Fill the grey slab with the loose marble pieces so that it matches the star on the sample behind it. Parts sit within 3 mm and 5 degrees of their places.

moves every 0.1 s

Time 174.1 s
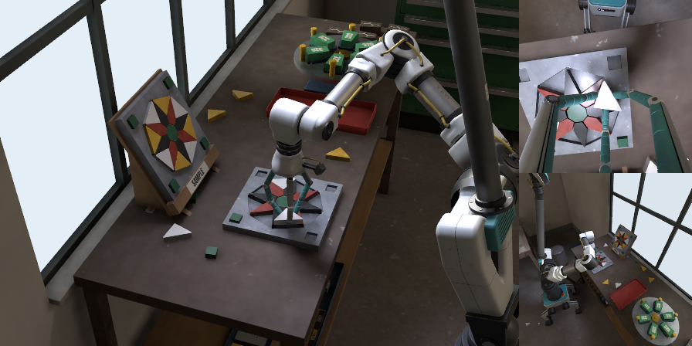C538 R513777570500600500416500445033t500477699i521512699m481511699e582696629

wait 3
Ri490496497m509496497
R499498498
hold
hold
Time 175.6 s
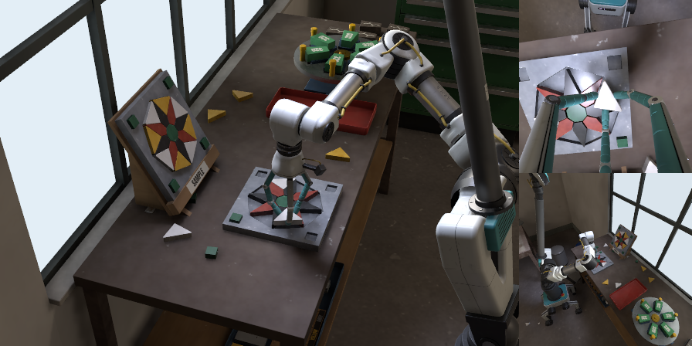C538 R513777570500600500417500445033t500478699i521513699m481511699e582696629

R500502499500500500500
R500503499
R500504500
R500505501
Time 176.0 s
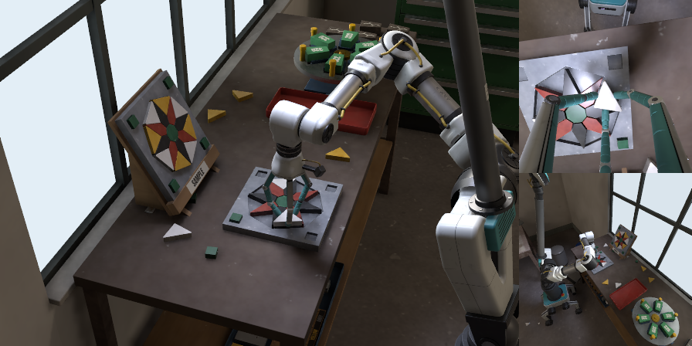C538 R513778570500600500417500445033t500478699i521513699m481511699e582697630

Rt500506498i491494497
hold
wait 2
R501499499t500505499i493496498m507497498
Rt500502500i498499500m502499500
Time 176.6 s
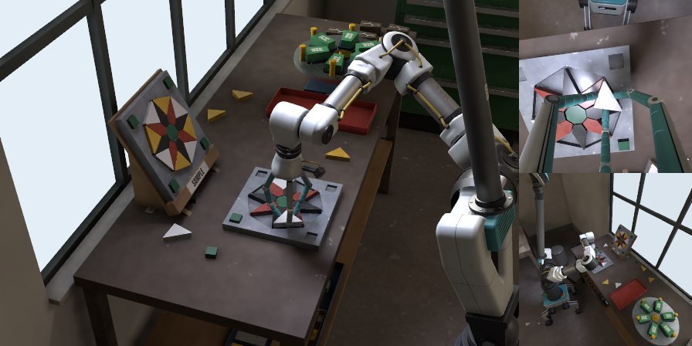C538 R513780570500600500417500445033t500477699i521512699m481511699e582697630

Rt500499500i501500500m499500500
Rt500499500i501501500m499500500
Rt500498500i501501500m498501500
Rt500497500i502501500m496502500
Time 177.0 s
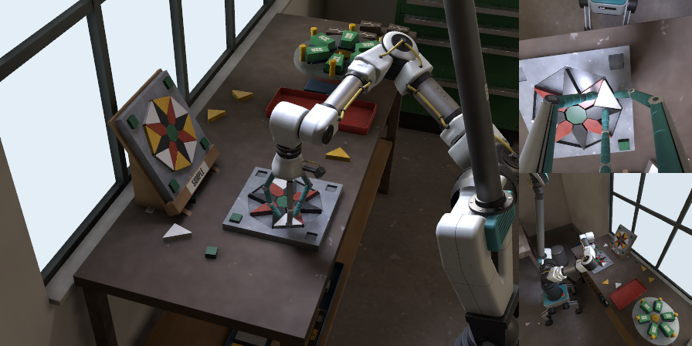C538 R513780570500600500417500445036t500476699i522513700m480512700e582697630

Rt500497500m496502500
Rt500498500
hold
hold
R501491500t500497501i502501500m498501500
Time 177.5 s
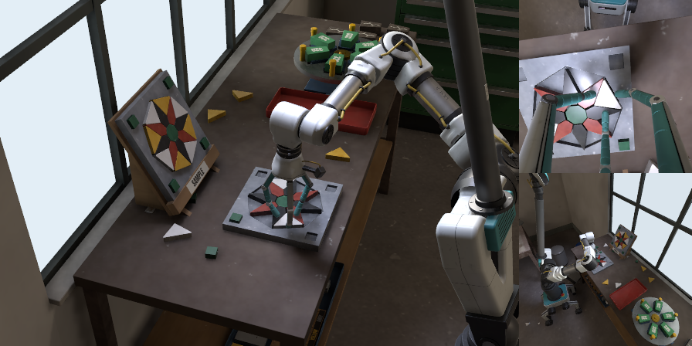C538 R513779570500600500417500445043t500473699i524514700m476514700e582697630

R502484503t500496501i503502500m497502500e506493501
R508478515500501500500t500496500e516491507
R516478528500503500500
R525483545500505500500
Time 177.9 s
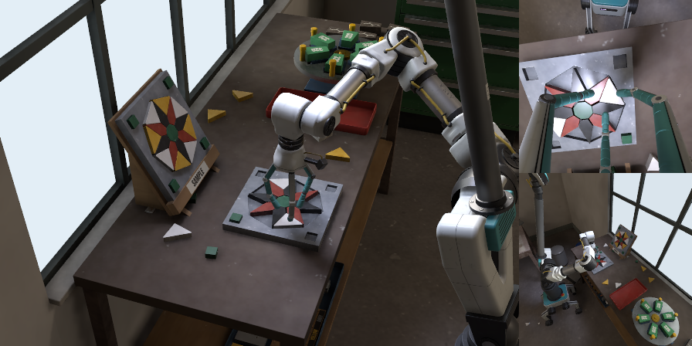C538 R514775573500600500416500445050t500468700i527516700m473516700e586695632

R531489556500506500500
R534494562500507500500e555510533
R535497564500507500500e556511530
R536498565501508499500
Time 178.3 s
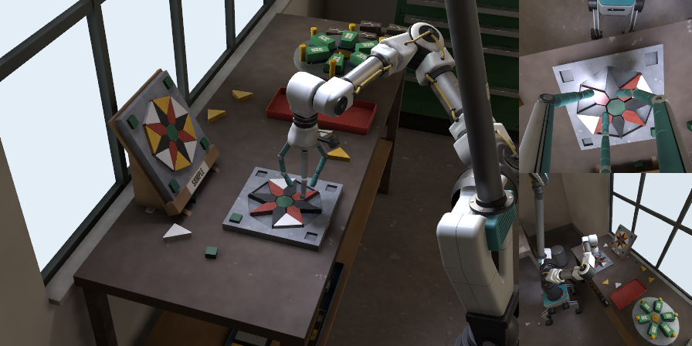C538 R524772593499600500413499451050t500468699i527516700m473516700e603697642

R536499565501508499500
R536498565501508499500
R536499565501508500500e554521519
R536499565501508500500e552520515
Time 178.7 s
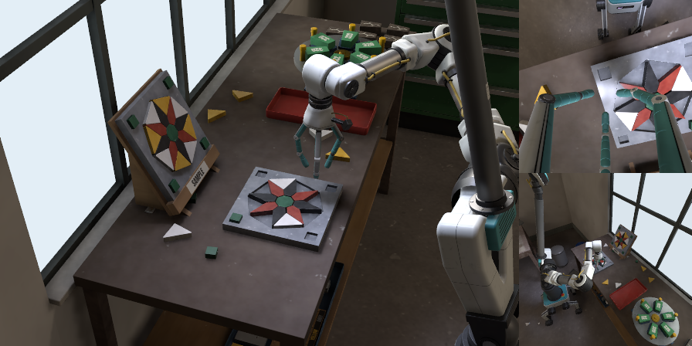C538 R534772612500600500409500458051t500468699i527516700m473516700e620703650

R536499565500508500500e551520512
R536500565500508499500e547522510
R535502564501507500500e545521507
R532508557501506500500
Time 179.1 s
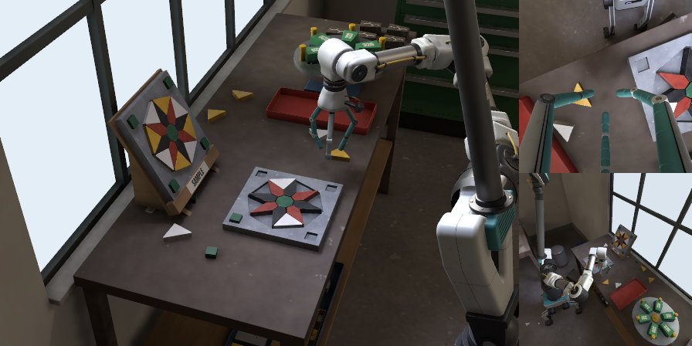C538 R546772635500600499406499467051t500468699i527516700m473516700e636709653

R526516547501505500500
R517521532501504499500
R510521517501503499500
R504515506
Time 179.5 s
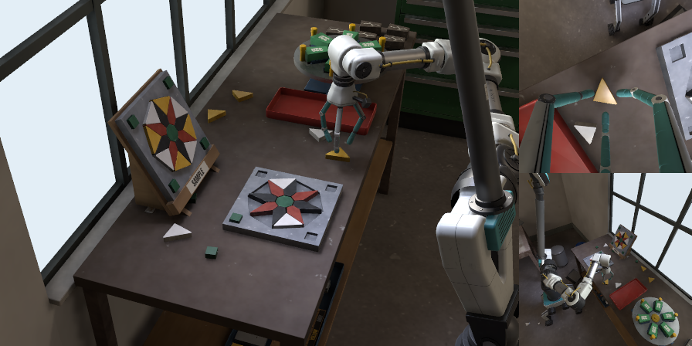C538 R553778648500600500404500472051t500468699i527516700m473516700e644715654

hold
hold
hold
hold
R500500499
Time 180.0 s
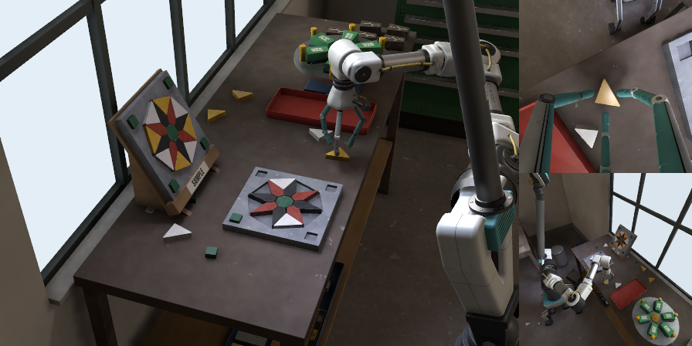C538 R553780649500600500404500472051t500468699i527516700m473516700e645716655

R500502499
R500505499
R501507498
R501509498
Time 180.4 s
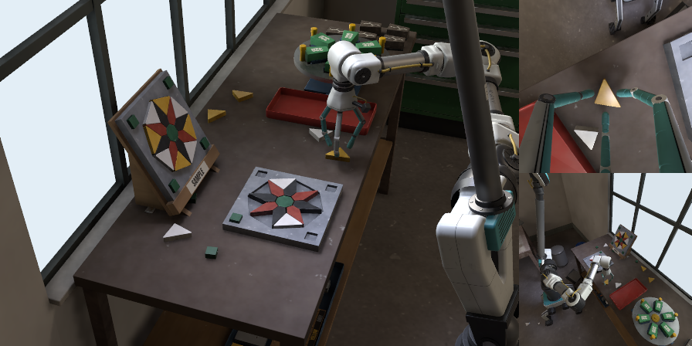C538 R553782649500600500404500472051t500468699i527516700m473516700e645716655

R501509498
R500508499
R500507499
hold
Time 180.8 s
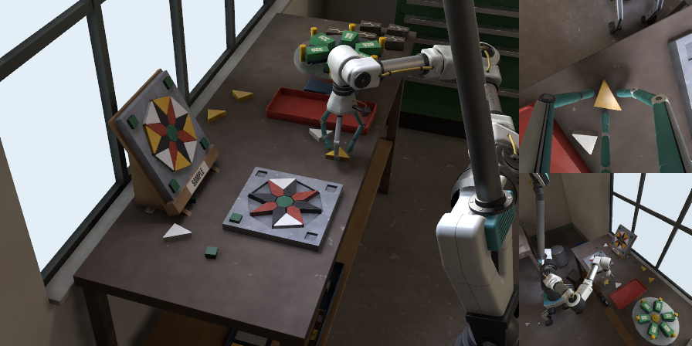C538 R553785649500600500404500472051t500468699i527516700m473516700e645717655

hold
hold
Rt500503500i497498500m503498500
Rt500505500i495497500m505497500
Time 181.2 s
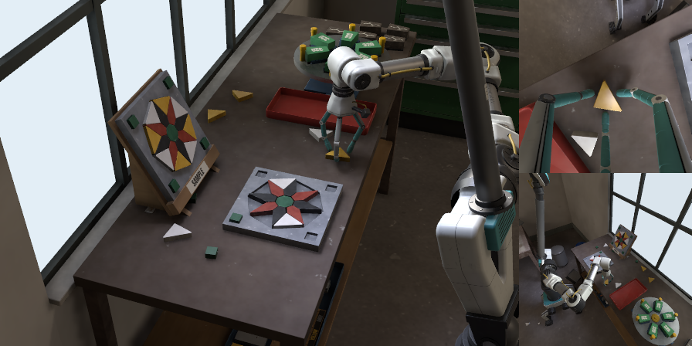C538 R553786649500600500404500472050t500468699i527516700m473516700e645718655

Rt500505500i495497500m505497500
Rt500505500i495497500m505497500
Rt500505500i495497500m505497500
Rt500505500i495497500m505497500
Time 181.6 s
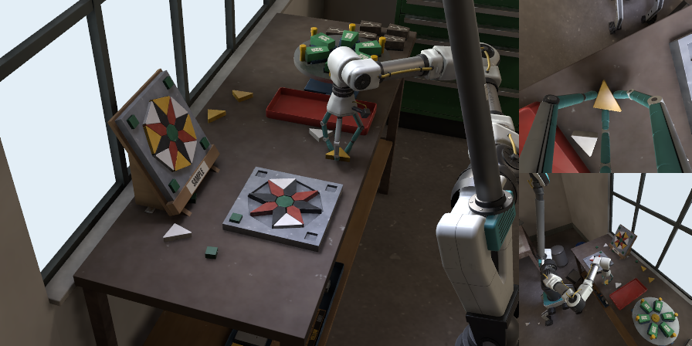C538 R553786649500600500404500472035t500476700i521512700m480512700e645718655

Rt500502500i496498499m503498499
Rt500506498i491495497m508495497
Ri490494496m510495496
Rt500507498
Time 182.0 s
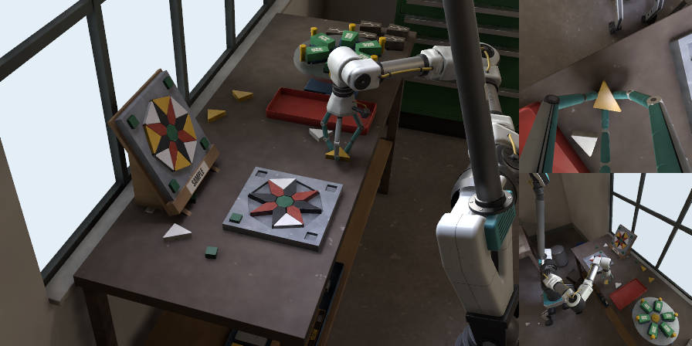C538 R553786649500600500404500472033t500476699i520511700m480511699e645718655

Rt500506498m509496497
hold
hold
R500492499
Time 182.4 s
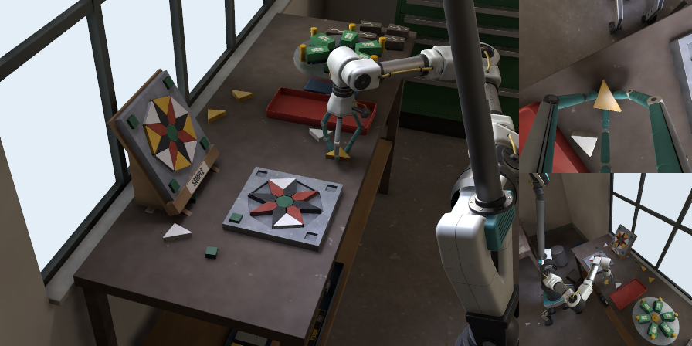C538 R553786649500600500404500472033t500476699i520511700m481511699e645718655

R500485498500497500500
R497477494500487500500e495491499
R494473488500475500500e491488498
R489475482500465500500e487488498
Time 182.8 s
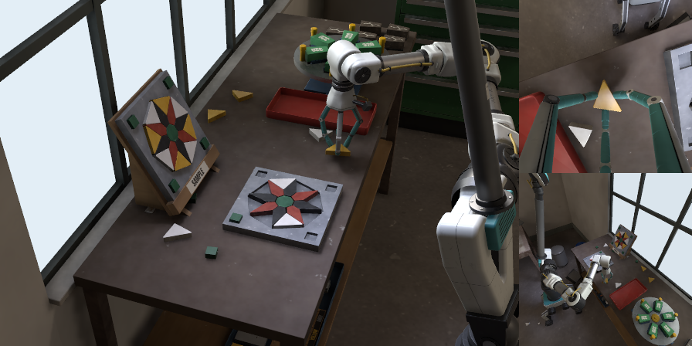C538 R552779647500600500409500458033t500476699i520511700m481511699e644715655

R486480477500460500500e482490499
R484486475500458500500e482493499
R484490473500458500500e481494499
R485494473500458500500e481497500
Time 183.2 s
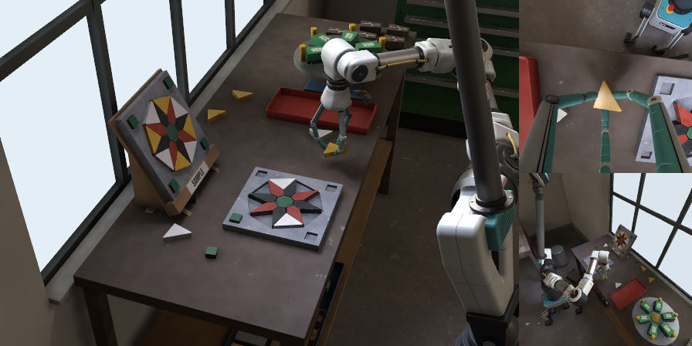C538 R547775640500600500437500423033t500476699i520511700m481511699e638712654

R485496474500458500500e481497499
R485498474500457500500e481498499
R485498474500457500500e481497499
R485498474500457500500
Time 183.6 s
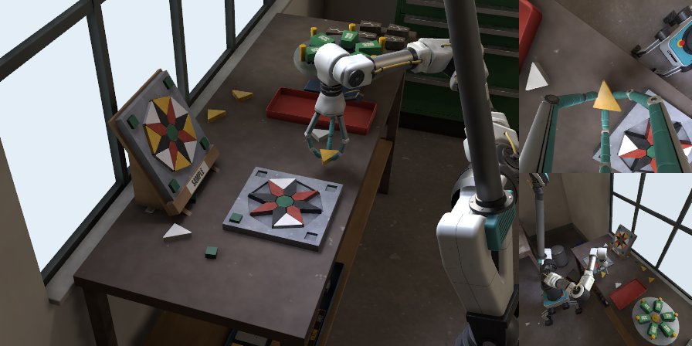C538 R543775632500600500478500402033t500476699i520511700m481511699e632711654

R485498475500458500500
R485499475500458500500
R485499475500458500500
R485499475500458500500e481499498
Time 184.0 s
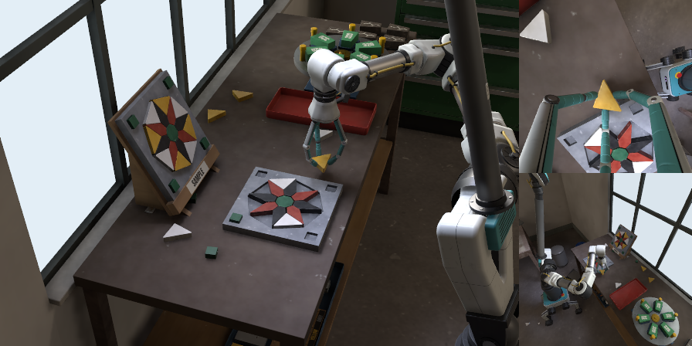C538 R538775624500600500524500403033t500476699i520511700m481511699e625710653

R485498475500458500500
R485498475499458500500
R485498474499457500500
R485499473500457500500e477502496
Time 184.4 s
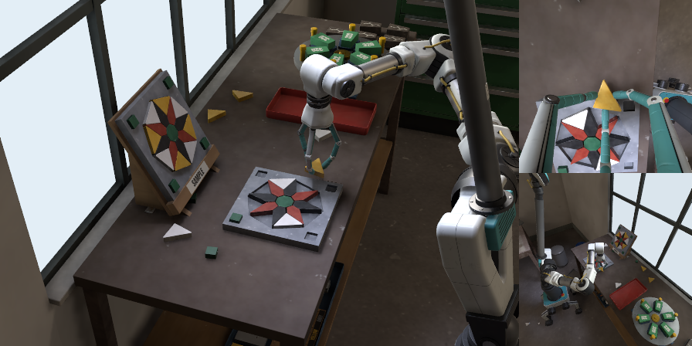C538 R533775617500600500565500424033t500476699i520511700m481511699e618710652

R484499472500458501500e476502495
R483500471500458501500e475501494
R483501472500460500500
R486504475500465500500
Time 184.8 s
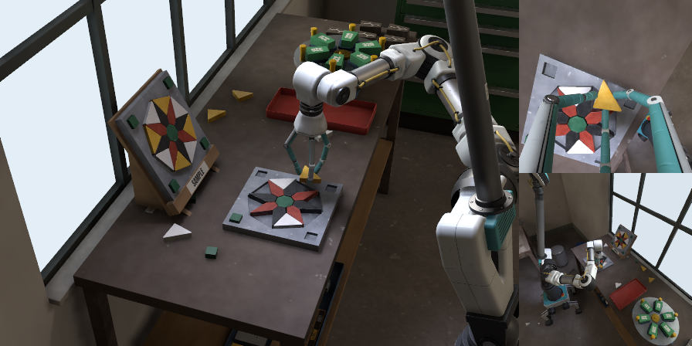C538 R528775608500600500592500460033t500476699i520511700m481511699e610710650

R489505481500472500500
R494504488500482500500
R497501493
R499500497500496500500
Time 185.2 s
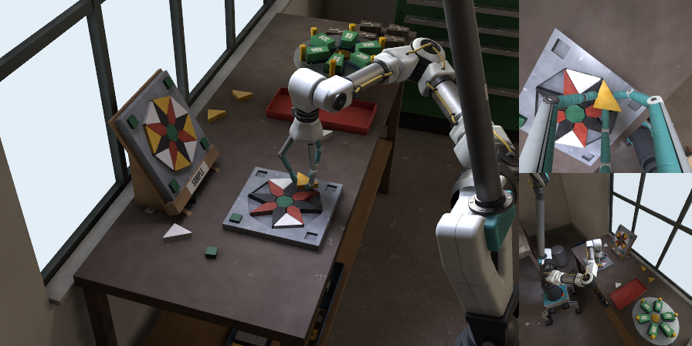C538 R526777604500600500598500479033t500476699i520511700m481511699e605711649

hold
hold
hold
R500500498
R500501498
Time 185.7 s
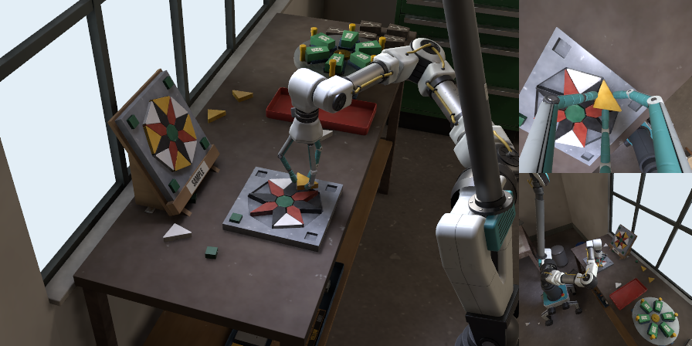C538 R525777604500600500598500480033t500476699i520511700m481511699e605711649

R500502498
R501503499
R500504498
R500504497
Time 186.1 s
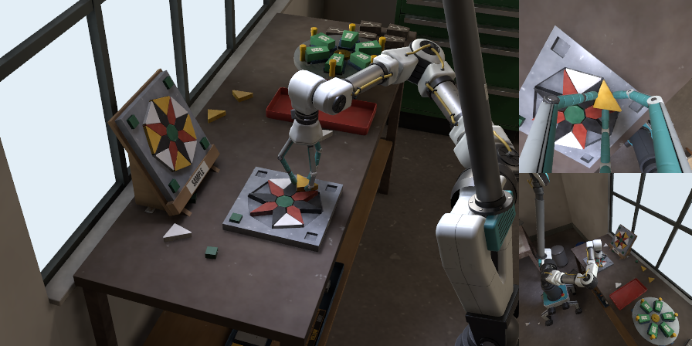C538 R525779604500600500598500480033t500476699i520511700m481511699e605712649

R499503497
hold
hold
hold
Rt500504499i493496498m507497498
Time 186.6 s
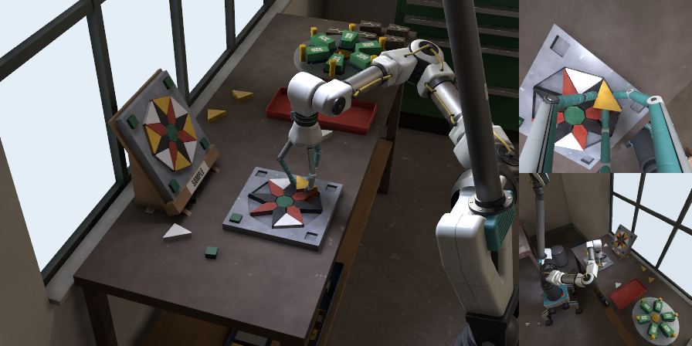C538 R525780604500600500598500480033t500476699i520511700m481511699e605712649

Rt500501500i497499500m502499500
Rt500499500i501500500m499500500
Rt500499500i501501500m499501500
Rt500498500i501501500m499501500
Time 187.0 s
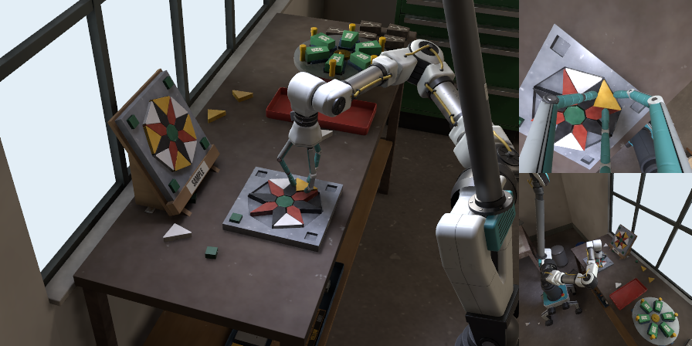C538 R525780604500600500598500480036t500475699i521512700m479512700e605712649

Rt500497500i502501500m498502500
Rt500498500i503502500m496502500
Rt500499500
hold
hold
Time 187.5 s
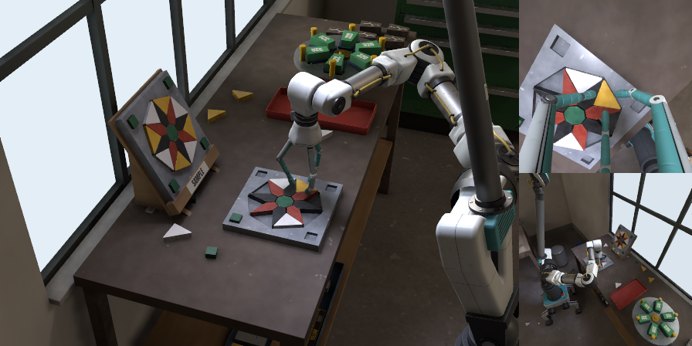C538 R525779604500600500598500480043t500472699i524514700m475514700e605712649

R501492500500501500500t500497500i502501499m498501500
R502484504500503500500t500496500i503501499m497502500e506493500
R504479517500511500500
R508479532500519500500m499501500
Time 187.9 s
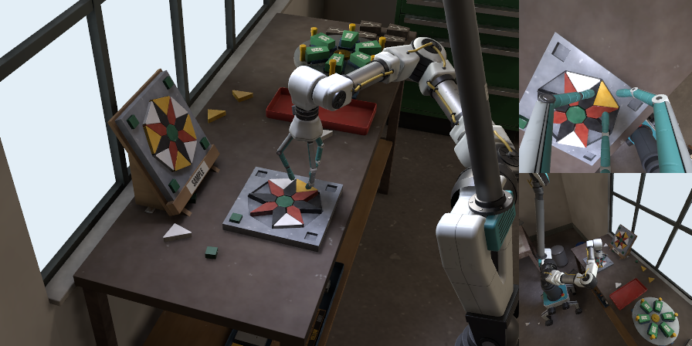C538 R525776605500600500597500477049t500469699i527515699m473516700e606710649

R512485549500528500500
R515491560500535500500e534504510
R517494565501540500500e535506510
R517496566501542500500e534504508
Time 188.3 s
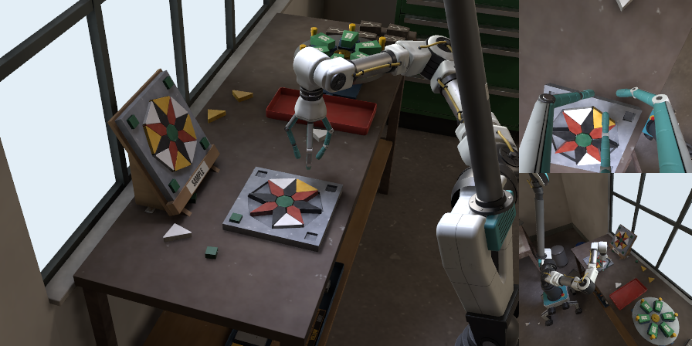C538 R530772625500600500580500441050t500469699i527515699m473516700e616711652

R517498565501543500500
R517498564501543500500
R517499563501543500500
R517499563501543500500
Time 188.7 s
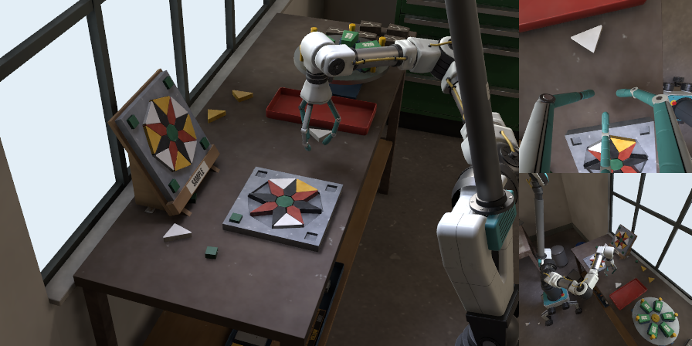C538 R535772646500600500545500411050t500469699i527515699m473516700e625713654

R516500565501543500500e516506503
R517502565501542500500e514504502
R516507560501538500500
R514513552501533500500
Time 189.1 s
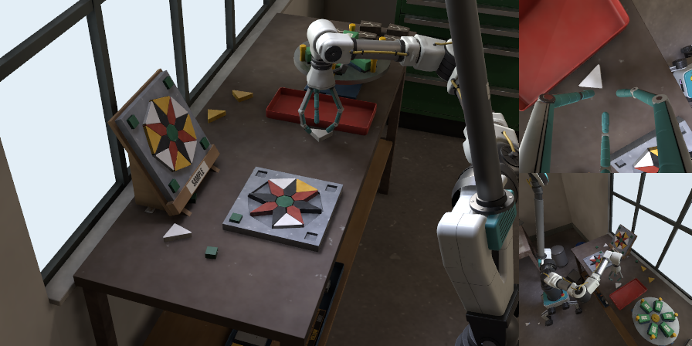C538 R539773664500600500506500400050t500469699i527515699m473516700e630714654

R510518535500525500500
R505520519501518500500
R502514507501511500500
R501508501
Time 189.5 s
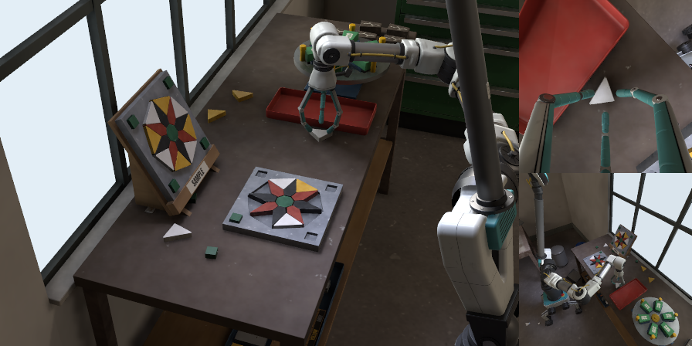C538 R541780673500600500482500402050t500469699i527515699m473516700e632717655

hold
hold
hold
R500500498
R500501498
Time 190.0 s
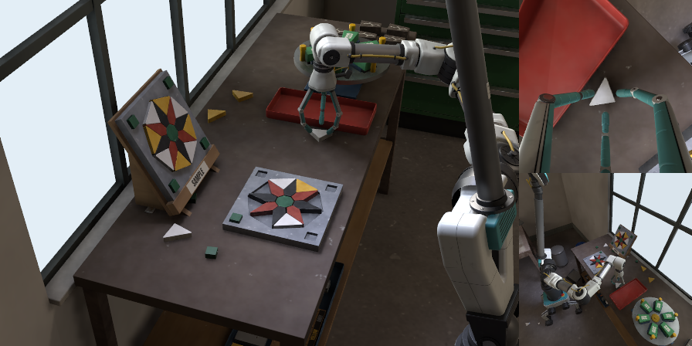C538 R541780673500600500481500402050t500469699i527515699m473516700e632718655

R500504498
R500506498
R500508498
R500509498
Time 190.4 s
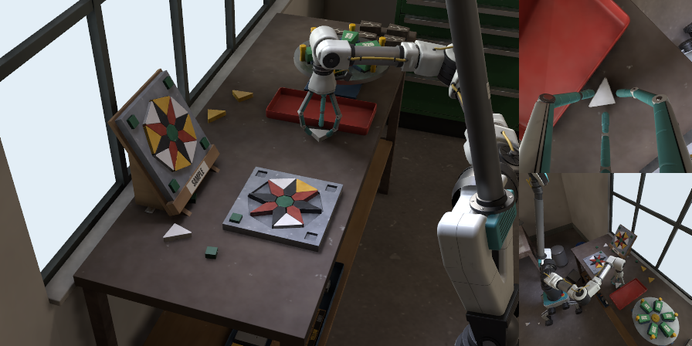C538 R541783673500600500481500402050t500469699i527515699m473516700e632718656

R501508499
R501507499
hold
hold
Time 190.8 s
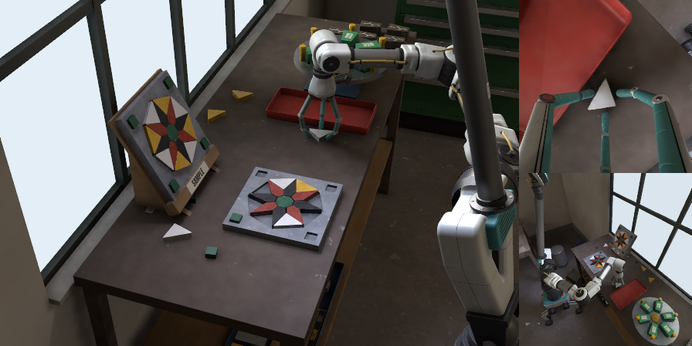C538 R541785673500600500481500402050t500469699i527515699m473516700e632720656

hold
Rt500502500i498499500m503498500
Rt500504500i496498500m505497500
Rt500504500
Rt500504500i496498500m505497500
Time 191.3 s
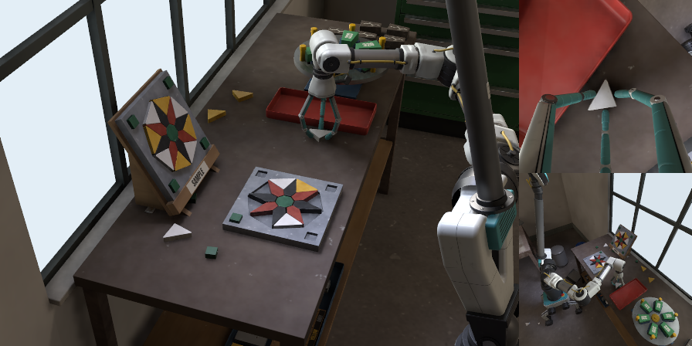C538 R541785673500600500481500402041t500472699i524513699m477513700e632720656

Rt500504500i496498500m505497500
Rt500504500i496498500m505497500
Rt500499500i496498500m505497500
Rt500502499i497498499m504498498
Rt500507498i492495497m509495496
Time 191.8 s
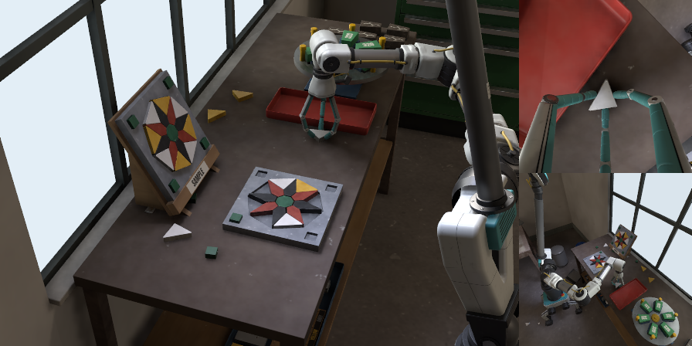C538 R541785673500600500481500402035t500474699i521512700m482510700e632720656

Rt500508498m508496497
hold
hold
Rm507495498
hold
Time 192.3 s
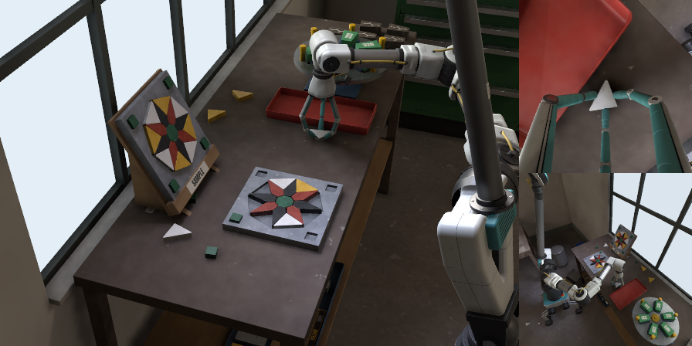C538 R541785673500600500481500402033t500475699i520512699m482510699e632720656

hold
R501497498
hold
hold
R500498498
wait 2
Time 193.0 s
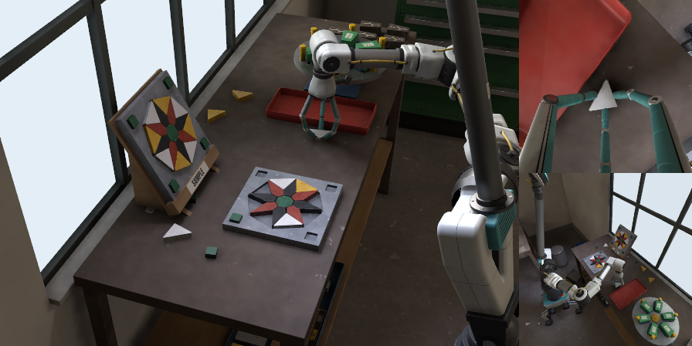C538 R541785673500600500481500402033t500475699i520512699m482510699e632720656

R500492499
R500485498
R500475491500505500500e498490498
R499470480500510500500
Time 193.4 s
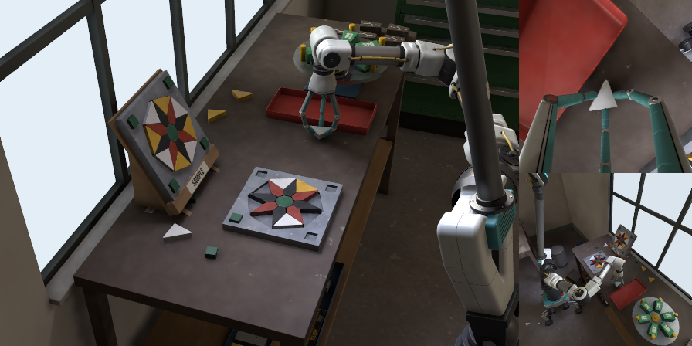C538 R541781672500600500478500402033t500475699i520512699m482510699e632718656

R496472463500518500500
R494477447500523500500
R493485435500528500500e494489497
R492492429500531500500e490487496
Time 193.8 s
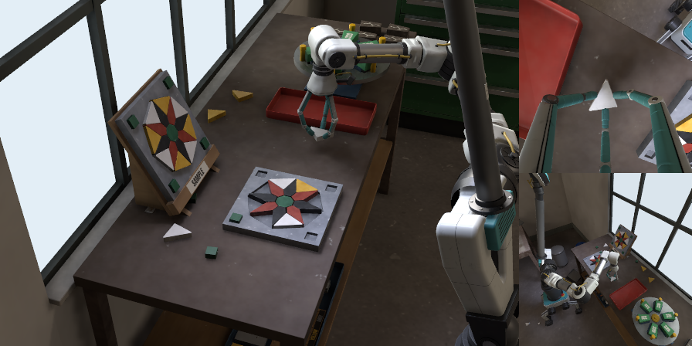C538 R539774657500600501455500411033t500475699i520512699m482510699e631714655

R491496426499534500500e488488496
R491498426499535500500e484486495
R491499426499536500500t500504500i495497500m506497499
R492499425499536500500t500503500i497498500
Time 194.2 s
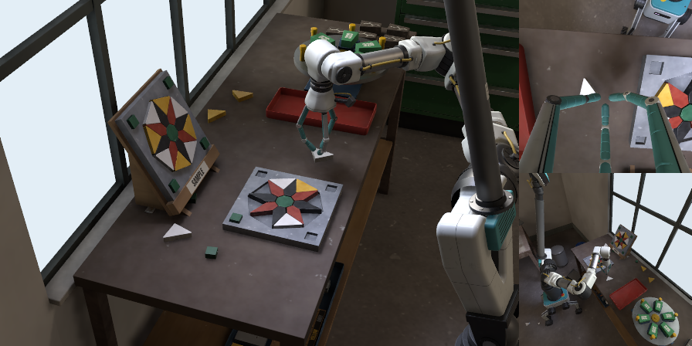C538 R536774634500600501425500433015t500483697i512507697m491505697e627709653

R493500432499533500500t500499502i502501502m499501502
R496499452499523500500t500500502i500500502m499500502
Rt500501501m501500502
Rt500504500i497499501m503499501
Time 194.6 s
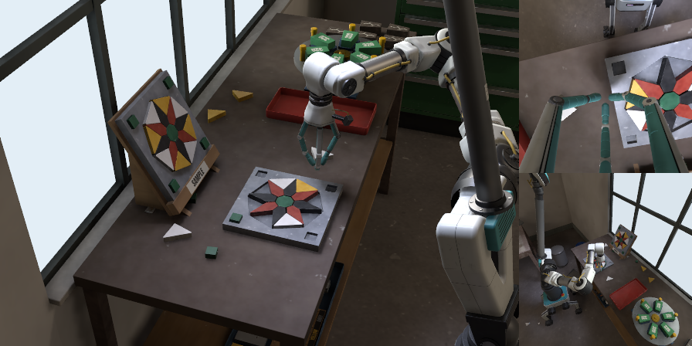C538 R535774619500600500412500453014t500484699i512507699m491505699e621706651

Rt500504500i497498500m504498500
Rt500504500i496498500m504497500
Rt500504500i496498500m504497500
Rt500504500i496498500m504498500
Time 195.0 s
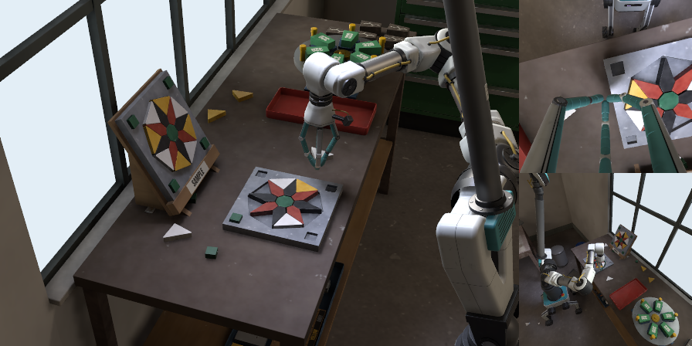C538 R535774619500600500411500454003t500490699i507504699m496502700e621706651

Rt500504500i496498500
Rt500499500i502501500m495503500
R500495501t500493500i507504500m490506500
R500491504t500487500i512507500m486508500
R498489514t500485500i514508500m485509500
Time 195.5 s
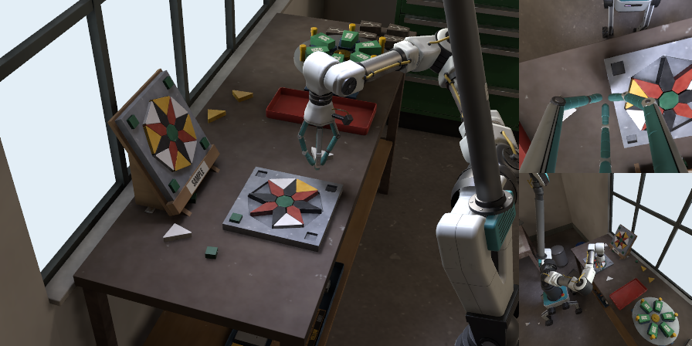C538 R535773620500600500411500454019t500483699i514508700m486508700e621705651

R496490526t500485500i514508500m486508500
R494492541
R493495553
R493497557e502508503
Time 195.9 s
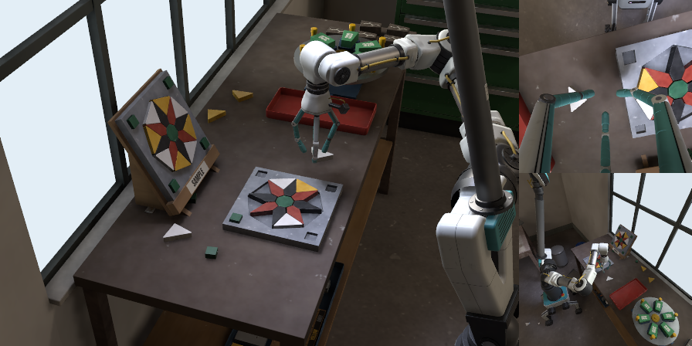C538 R533771630500600499411500454050t500468699i527516700m473516700e622707652

R493499554e500507502
R494500544e498504501
R496501531e498504501
R498502518e498504501
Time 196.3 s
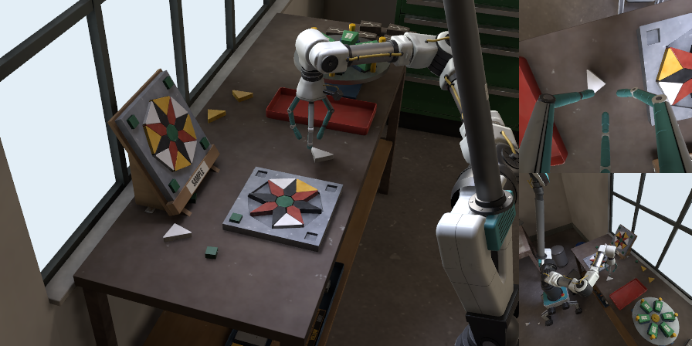C538 R531771646500600499411500454051t500468699i528516700m472516700e623708652

R499501509e498504501
hold
hold
hold
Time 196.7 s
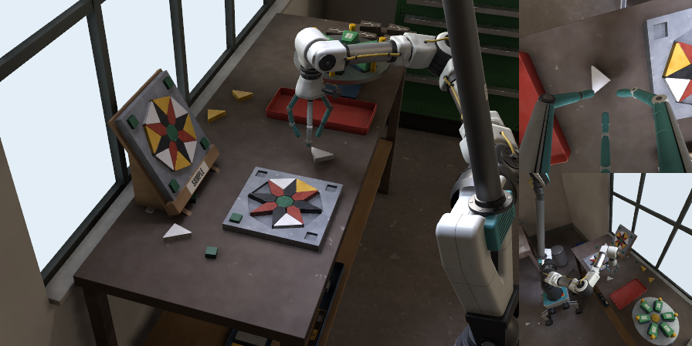C538 R531772649500600500411500454051t500468699i528516700m472516700e622709652

hold
R506501497
R512503496501497500500
R518506496501487500500
R521508496500477500500
